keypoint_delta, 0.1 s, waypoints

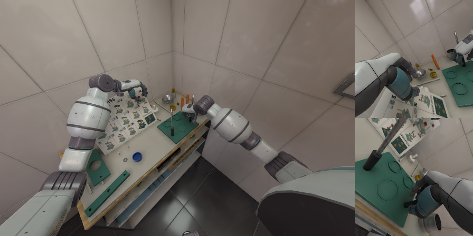R 93 626 620, 22 94 27, -75 -2 66, 28, tips 21 34 153, 34 82 155, 8 82 154. L -234 463 644, 21 95 24, -49 31 -81, 28, tips 22 -35 152, 33 -83 154, 9 -83 154. Base. Head -15 46. Camera 1539, 0 72 70, 100 0 0

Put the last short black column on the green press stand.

R481488475512500493492500511t500493500i499507499m501508499 L525538527510498516511486521t500503501i500499501m500499501 B500499500 E501500
